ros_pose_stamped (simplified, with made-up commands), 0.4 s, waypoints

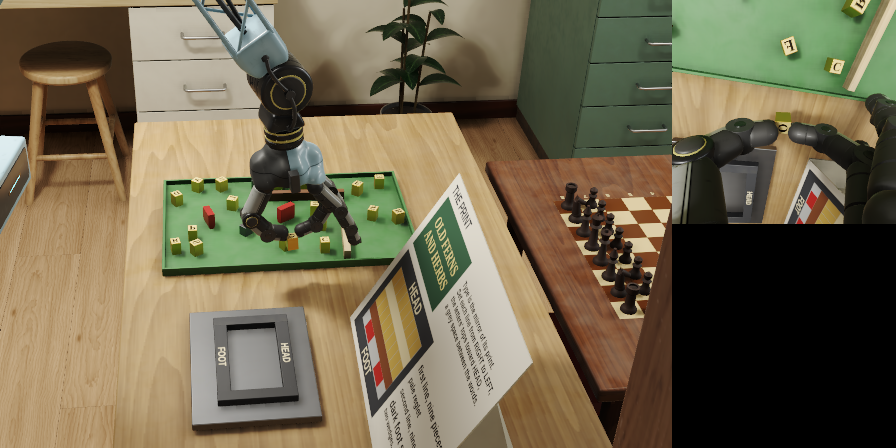R 612 160 87, 7 2 -100, 96 29 8, 9, tips 0 -18 158, 30 95 176, 0 14 160, -30 95 176. Camera 698 -1245 1030, -1 84 -55, 100 3 3
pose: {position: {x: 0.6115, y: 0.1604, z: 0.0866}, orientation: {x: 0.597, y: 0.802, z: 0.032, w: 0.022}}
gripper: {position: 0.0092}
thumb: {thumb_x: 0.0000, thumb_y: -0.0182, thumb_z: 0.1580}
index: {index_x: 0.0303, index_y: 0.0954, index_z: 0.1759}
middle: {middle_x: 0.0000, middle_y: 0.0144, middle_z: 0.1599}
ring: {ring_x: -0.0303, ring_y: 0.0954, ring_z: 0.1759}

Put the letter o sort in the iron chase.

pose: {position: {x: 0.5835, y: 0.0410, z: 0.0870}, orientation: {x: 0.619, y: 0.785, z: 0.026, w: 0.021}}
gripper: {position: 0.0000}
thumb: {thumb_x: 0.0000, thumb_y: -0.0136, thumb_z: 0.1558}
index: {index_x: 0.0303, index_y: 0.0953, index_z: 0.1760}
middle: {middle_x: 0.0000, middle_y: 0.0069, middle_z: 0.1567}
ring: {ring_x: -0.0303, ring_y: 0.0953, ring_z: 0.1760}
